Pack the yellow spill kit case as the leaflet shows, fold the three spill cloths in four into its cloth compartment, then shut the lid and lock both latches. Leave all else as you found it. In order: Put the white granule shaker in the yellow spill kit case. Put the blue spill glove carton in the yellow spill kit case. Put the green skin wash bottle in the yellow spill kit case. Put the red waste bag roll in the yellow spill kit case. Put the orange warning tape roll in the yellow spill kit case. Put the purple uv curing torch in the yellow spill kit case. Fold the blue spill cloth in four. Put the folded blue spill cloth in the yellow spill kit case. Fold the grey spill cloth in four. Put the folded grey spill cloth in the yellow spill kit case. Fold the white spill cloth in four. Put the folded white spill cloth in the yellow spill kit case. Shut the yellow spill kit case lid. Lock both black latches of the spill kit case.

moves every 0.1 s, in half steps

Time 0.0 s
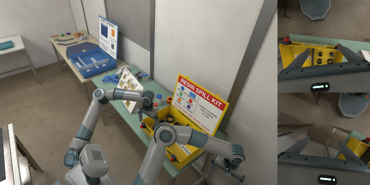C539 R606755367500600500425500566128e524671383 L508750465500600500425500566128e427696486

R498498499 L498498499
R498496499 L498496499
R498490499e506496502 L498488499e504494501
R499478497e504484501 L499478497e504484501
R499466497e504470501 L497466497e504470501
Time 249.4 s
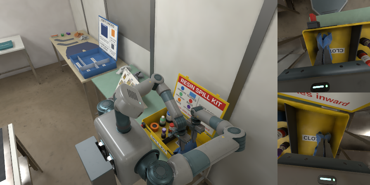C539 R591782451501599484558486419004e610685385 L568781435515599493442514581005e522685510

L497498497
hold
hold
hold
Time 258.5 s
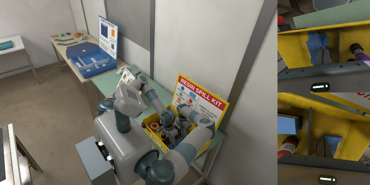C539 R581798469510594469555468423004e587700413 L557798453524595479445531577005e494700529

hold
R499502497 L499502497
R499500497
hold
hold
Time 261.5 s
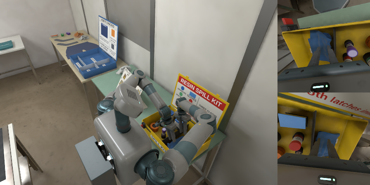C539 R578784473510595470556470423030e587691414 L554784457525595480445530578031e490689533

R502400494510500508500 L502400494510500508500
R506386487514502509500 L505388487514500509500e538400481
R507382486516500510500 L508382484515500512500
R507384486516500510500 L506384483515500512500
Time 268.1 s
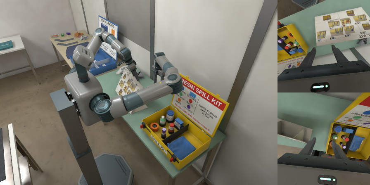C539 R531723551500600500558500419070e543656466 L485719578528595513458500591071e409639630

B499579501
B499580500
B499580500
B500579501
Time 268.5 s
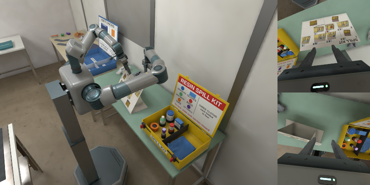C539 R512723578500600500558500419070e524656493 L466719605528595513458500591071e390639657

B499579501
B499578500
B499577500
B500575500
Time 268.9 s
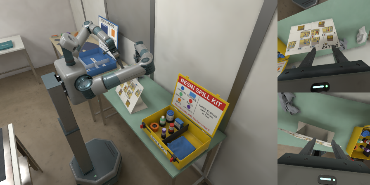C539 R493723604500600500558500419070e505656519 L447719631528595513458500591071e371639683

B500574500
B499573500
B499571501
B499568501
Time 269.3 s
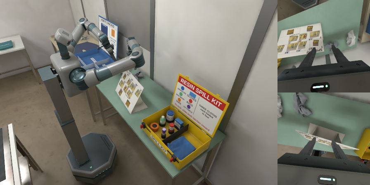C539 R476723629500600500559500419070e488656544 L430719656528595513458500591071e354639707

B500566500
B499563500
B499560500
B499557501
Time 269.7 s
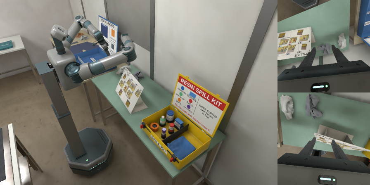C539 R460723650500600500559500419070e473656565 L415719677528595513458500591071e338639728

B500555500
B500551500
B500548500
B500544501
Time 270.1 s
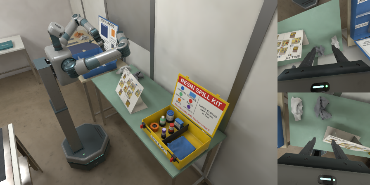C539 R448723668500600500559500419070e461656583 L402719695528595513458500591071e326639746

B500540500
B499536500
B499532500
B500528500
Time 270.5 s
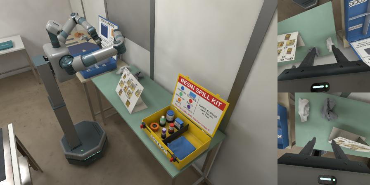C539 R439723680500600500559500419070e452656595 L393719707528595513458500591071e317639758

B500524500
B500520500
B500515500
B500511500
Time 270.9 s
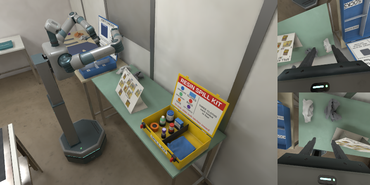C539 R434723688500600500559500419070e447656602 L388719714528595513458500591071e312639765

B500507500
hold
hold
hold
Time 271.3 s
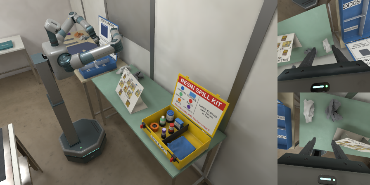C539 R433723689500600500559500419070e446656604 L387719715528595513458500591071e311639767

hold
hold
hold
R502506501500500500486
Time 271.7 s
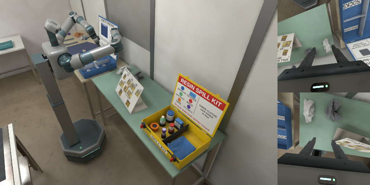C539 R433723689500600500559500419070e446656604 L388719715528595513458500591071e311639767

R509516503
R522536510
R535554516
R545576522
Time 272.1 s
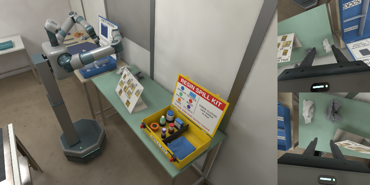C539 R436728690499600500559500419056e446659605 L387719715528595513458500591071e311639767

R554588527
R558596528
R560598529501498498500
R560598529
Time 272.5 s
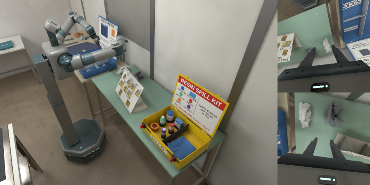C539 R446743695499600500559500419056e447669610 L388719715528595513458500591071e311639767

R560600529
R558602528
R556602528501500498496
R545602522
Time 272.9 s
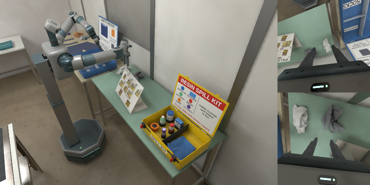C539 R456760700499600499559500420052e445680617 L388719715528595513458500591071e311639767

R536600519
R524600510
R517600506
R509600503
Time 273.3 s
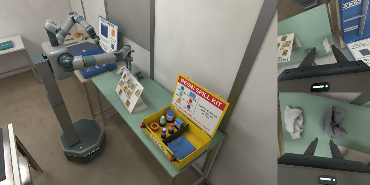C539 R461777703499600499559500420052e442690622 L387719715528595513458500591071e311639767

R508600501
R506598502
R506594502
R504576501
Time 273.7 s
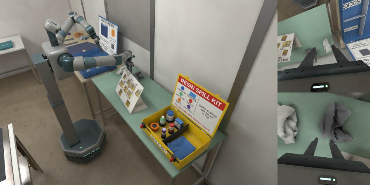C539 R462794704499600500559500420052e439701626 L388719715528595513458500591071e311639767

R503558499
R499544497
R499538496
R497536497
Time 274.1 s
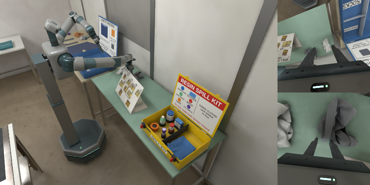C539 R463803704500600500559500420052e436707628 L387719715528595513458500591071e311639767

R499530497
R499522497
R499514497
hold
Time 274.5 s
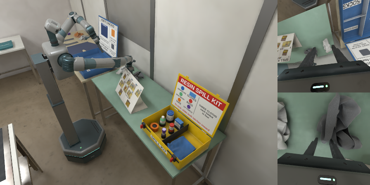C539 R463808704500600500559500420052e435710629 L387719715528595513458500591071e311639767

hold
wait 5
R499496496
hold
hold
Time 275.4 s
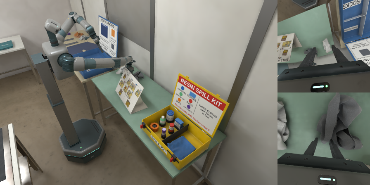C539 R463808704500600500559500420052e435710629 L387719715528595513458500591071e311639767

hold
R499498497500500500492
hold
hold
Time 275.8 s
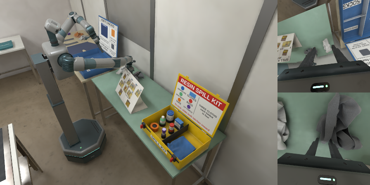C539 R463808704500600500559500420044e435710629 L387719715528595513458500591071e311639767

hold
R497498497501500498492
hold
hold
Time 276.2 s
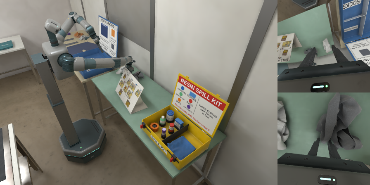C539 R463808704500600500559500420036e435710629 L387719715528595513458500591071e311639767

hold
hold
R499498497500500500493
hold
hold
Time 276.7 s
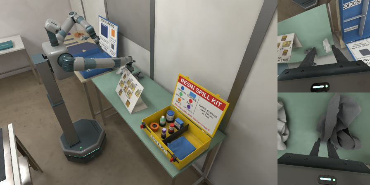C539 R463808704501600500559500420029e435710629 L387719715528595513458500591071e311639767

hold
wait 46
R499496497500500500490
R499496497500500500490
hold
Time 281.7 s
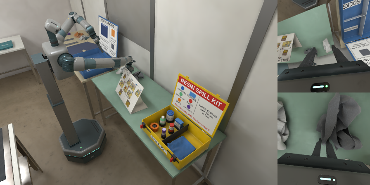C539 R463808704500600500559499420019e435710629 L387719715528595513458500591071e311639767

hold
R497498497500500500493
hold
hold
hold
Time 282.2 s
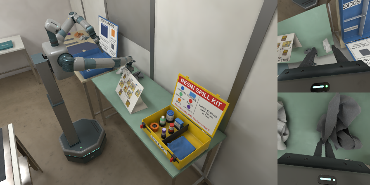C539 R463808704500600500559499420012e435710629 L387719715528595513458500591071e311639767

R499498497502500501494
R499498497502500501494
hold
R499496497500500500500
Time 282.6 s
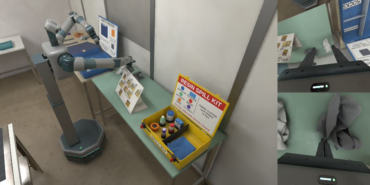C539 R463808704500600500559500420003e435710628 L387719715528595513458500591071e311639767

hold
hold
R497498497
hold
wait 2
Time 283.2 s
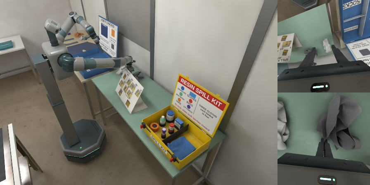C539 R463808704500600500559500420003e435710629 L387719715528595513458500591071e311639767

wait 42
R499492497 L499498497499496502510
R497486497 L497500497497492503500
R497472497 L494500498494484504500
R495460496500498500500 L492502497489476507500
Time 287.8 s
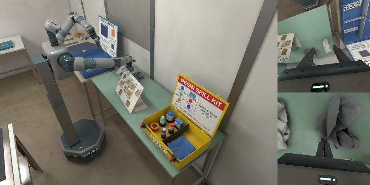C539 R463807704500600500559500420003e435709628 L387719715526596512454501589081e312639767

R493446495 L492502499486468510500
R491438495500498500500 L492502499483462513500
R492434493500498500500 L492502499483460513500
R491432495 L492502499482458515500
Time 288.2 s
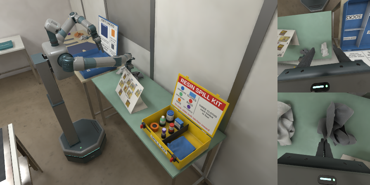C539 R462798703500600500560500420003e439703625 L386720716518598508438505578081e313640767

R491432495500498500500e513456494 L490504499482458515500e509506499
R491432495500498500500 L490504499482458515500
R491432495500496500500 L490502499483458513500
R491432495 L491502497483458513500
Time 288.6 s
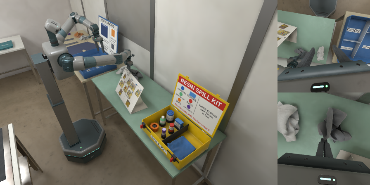C539 R461787703501600500561500421003e441695623 L385721716508600501420506560081e313641767

R491432495 L492502497483458513500
R491432495499498502500 L492502497482458515500
R489432494 L493502495482458515500
R489432494500498500500 L493502495483458513500
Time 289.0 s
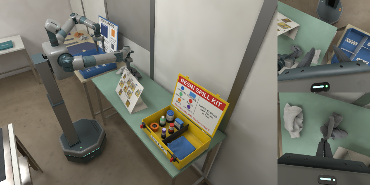C539 R459776702500600500563500422003e443689620 L384721716501600492408504539081e313643768

R487430494500496500500 L493502495482458511500e494512506
R486424493501494498500 L495502496480458508500
R482416492501490498500 L498502495478460501500
R478408490503488499500 L499504496476460496500
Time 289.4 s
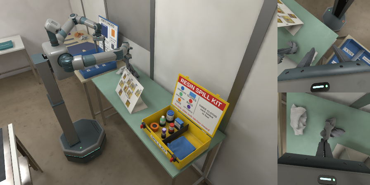C539 R458764702501600501565500424003e444682618 L383722715499598481401502515081e310645770

R475404487503486499500 L500504494474460491500
R473400486503486497500 L501504496474460489500
R473400486503486497500 L502504494475462487500
R470400488503486497500 L504504495475462487500
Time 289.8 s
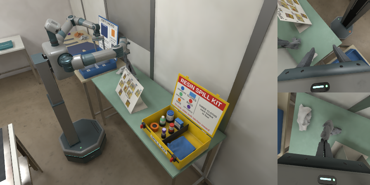C539 R454748700503600503571500429003e446672613 L384723715510594468401508492081e301651774

R473402486503486497500 L504504495475462487500
R473402486503486497500 L503504497474462489500e440532520
R471402486503486497500 L503504497474460489500
R471402486503486497500 L505502498472460488500
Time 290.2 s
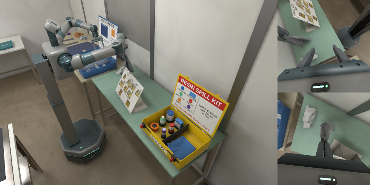C539 R449733698505600505576500435003e446663609 L384724715525588458406512469081e290656778

R471400486503484497500 L505502498473460486500
R471400486503484497500e491444490 L505500498475462487500
R472400488503484497500 L504502499475462487500
R470400488503486497500 L504502499474462489500
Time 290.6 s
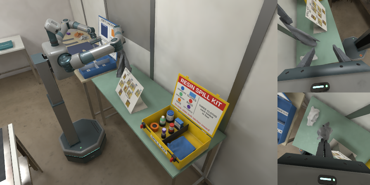C539 R445716697506600507582499442003e445654606 L385725715541579453416512447081e280662780

R473402486503486497500 L504502501474460489500
R471402486503486497500 L504502501474460489500
R473402486503486497500 L504502501475460487500
R471402486503486497500 L504502501475462487500e460518499
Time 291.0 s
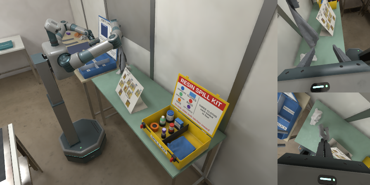C539 R440700695508599510586499449003e443645604 L386725716556568454431508428081e271667780

R473410486503486497500 L504500501477464488500
R477420488503488497500 L504498501480470491500
R483440488501490498500 L503498499484478492500
R490458492501494498500 L501500498489484496500
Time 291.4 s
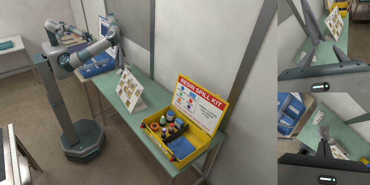C539 R436687694509599512589498455003e441639603 L387726717568559457446502416081e265669780

R494476494
R497488497
hold
hold
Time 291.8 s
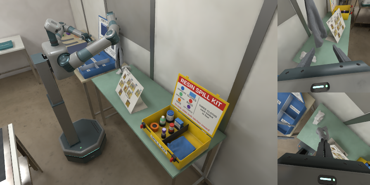C539 R436684693509599512590497456003e440637603 L387726717570557458449500414081e264669780

hold
L499498496
R499500496
L502498494
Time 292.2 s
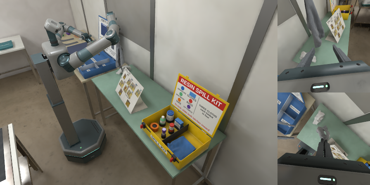C539 R436684693509599512590497456003e440637603 L387726717570558458449500414081e264669780

hold
hold
hold
hold
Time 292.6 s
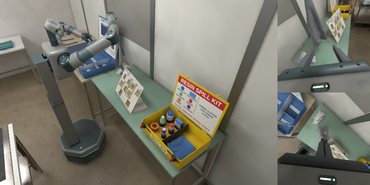C539 R436684693509599512590497456003e440637603 L387726717570558458449500414081e265669780

hold
hold
hold
hold
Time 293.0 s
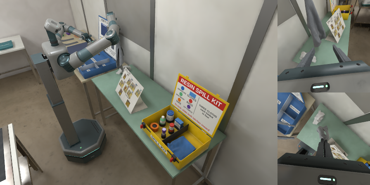C539 R436684693509599512590497456003e440637603 L387726717570558458449500414081e265669780

hold
hold
hold
hold
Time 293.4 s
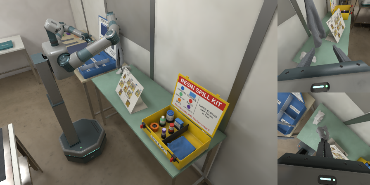C539 R436684693509599512590497456003e440637603 L387726717570558458449500414081e265669780

hold
hold
hold
hold
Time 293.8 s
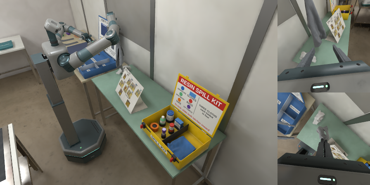C539 R436684693509599512590497456003e440637603 L387726717570558458449500414081e265669780

hold
hold
hold
hold
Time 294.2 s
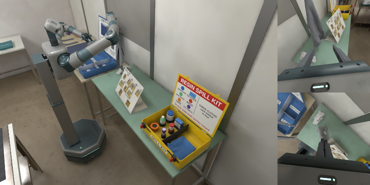C539 R436684693509599512590497456003e440637603 L387726717570558458449500414081e265669780

hold
hold
hold
hold
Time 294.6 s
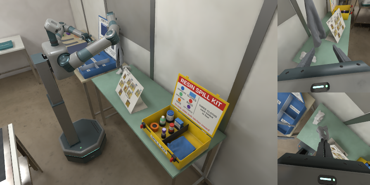C539 R436684693509599512590497456003e440637603 L387726717570558458449500414081e265669780

hold
hold
hold
hold
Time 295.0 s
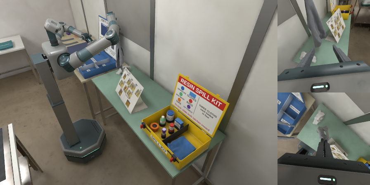C539 R436684693509599512590497456003e440637603 L387726717570558458449500414081e265669780

hold
hold
hold
hold
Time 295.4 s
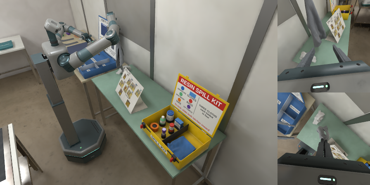C539 R436684693509599512590497456003e440637603 L387726717570558458449500414081e265669780

hold
hold
hold
hold
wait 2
